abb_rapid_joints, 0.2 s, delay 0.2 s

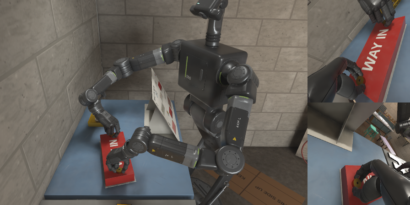R joints 69 29 -82 67 111 -84 -99, 456 -128 61, 0 -1 -100, -66 75 -1, 18, tips 15 30 124, 24 63 124, 6 63 125, -10 40 61, -21 40 55. L joints 43 33 -49 93 56 -63 -7, 505 118 61, 0 1 -100, -66 75 1, 18, tips 16 -31 124, 24 -64 125, 5 -63 124, -9 -40 61, -20 -39 55. Torso joints 388. Base. Camera 707 760 750, -42 -77 -49, -88 47 3
T_ROB_R: MoveAbsJ [68.9,28.7,-82.3,66.7,110.6,-84.3,-98.5], vmax, fine, tool0;
T_ROB_R: g_MoveTo 18.3;
T_ROB_R: Set_thumb [15.0,30.0,123.7];
T_ROB_R: Set_index [23.9,63.3,124.5];
T_ROB_R: Set_middle [5.7,63.2,124.9];
T_ROB_R: Set_ring [-9.9,40.2,61.2];
T_ROB_R: Set_little [-20.9,40.2,55.1];
T_ROB_L: MoveAbsJ [42.7,33.5,-49.2,92.8,56.1,-63.3,-7.3], vmax, fine, tool0;
T_ROB_L: g_MoveTo 17.7;
T_ROB_L: Set_thumb [16.1,-31.0,123.9];
T_ROB_L: Set_index [23.6,-64.1,124.7];
T_ROB_L: Set_middle [5.5,-63.3,124.4];
T_ROB_L: Set_ring [-9.5,-39.8,61.1];
T_ROB_L: Set_little [-20.5,-39.2,55.1];
Set_torso [387.5];
Set_base [0.0,0.0,0.0];

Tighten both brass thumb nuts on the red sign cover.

T_ROB_R: MoveAbsJ [65.8,43.9,-83.5,90.1,99.6,-51.6,-48.3], vmax, fine, tool0;
T_ROB_R: g_MoveTo 2.8;
T_ROB_R: Set_thumb [17.7,49.2,117.7];
T_ROB_R: Set_index [22.6,55.0,122.4];
T_ROB_R: Set_middle [5.8,52.5,121.0];
T_ROB_R: Set_ring [-9.9,40.6,58.0];
T_ROB_R: Set_little [-21.2,40.9,52.2];
T_ROB_L: MoveAbsJ [53.8,26.5,-52.7,68.3,87.5,-79.2,-68.9], vmax, fine, tool0;
T_ROB_L: g_MoveTo 2.6;
T_ROB_L: Set_thumb [16.7,-49.8,117.4];
T_ROB_L: Set_index [22.3,-54.0,121.9];
T_ROB_L: Set_middle [5.7,-54.5,121.0];
T_ROB_L: Set_ring [-9.5,-39.8,58.1];
T_ROB_L: Set_little [-20.4,-39.1,52.8];
Set_base [-0.1,0.2,0.0];
